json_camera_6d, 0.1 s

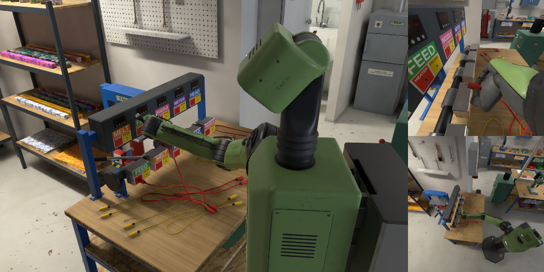R -174 37 1386, -32 58 74, 74 -33 59, 2, tips 17 34 106, 18 58 108, 6 45 63, -10 43 56. Base. Camera 855, -3 -88 -47
{"arm": {"position": [-0.174, 0.037, 1.386], "rotation": [-0.590, -0.740, 0.323, 0.739, -0.334, 0.585], "gripper": 0.002, "thumb": [0.017, 0.034, 0.106], "index": [0.018, 0.058, 0.108], "middle": [0.006, 0.045, 0.063], "ring": [-0.010, 0.043, 0.056]}, "base": [0.000, 0.000, 0.000]}

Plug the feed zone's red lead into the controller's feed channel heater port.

{"arm": {"position": [-0.215, 0.007, 1.386], "rotation": [-0.694, -0.680, 0.235, 0.611, -0.384, 0.692], "gripper": 0.000, "thumb": [0.021, 0.058, 0.091], "index": [0.024, 0.036, 0.091], "middle": [0.006, 0.044, 0.063], "ring": [-0.010, 0.042, 0.056]}, "base": [0.000, 0.000, 0.000]}
